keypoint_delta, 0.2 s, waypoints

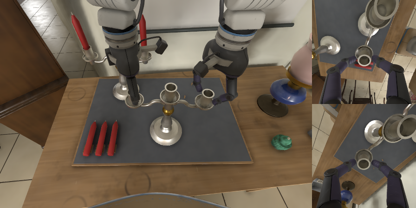R 137 296 249, 0 100 0, -61 0 79, 38, tips 0 -28 146, 0 27 147. L -62 297 255, 0 100 0, 29 0 -96, 38, tips 0 28 146, 0 -27 146. Base. Head -1 54. Camera 530, 0 81 59, 100 0 0

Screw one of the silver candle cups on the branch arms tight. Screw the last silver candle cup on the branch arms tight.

R500500500520500517479500481t500500500i500501500 L500500499527500510475500491t500500500i500500500 B500500500
